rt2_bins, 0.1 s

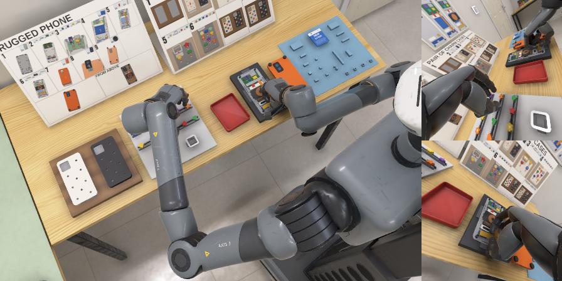R 426 -45 29, 0 1 -100, 95 -31 0, 0, tips 17 36 107, 25 56 108, 6 44 67, -13 41 60. L 560 211 104, 4 -18 -98, -49 86 -17, 21, tips 17 -28 123, 25 -66 125, 6 -65 125, -14 -66 121. Base. Camera 62 438 1147, 32 -21 -93, -61 -79 -3

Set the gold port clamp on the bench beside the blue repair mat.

0 128 128 129 128 128 128 255 128 128 128 128 128 128 128 128 128 128 128 128 128 128 128 128 128 128 200 128 128 128 128 128 128 128 128 128 128 128 128 128 128 128
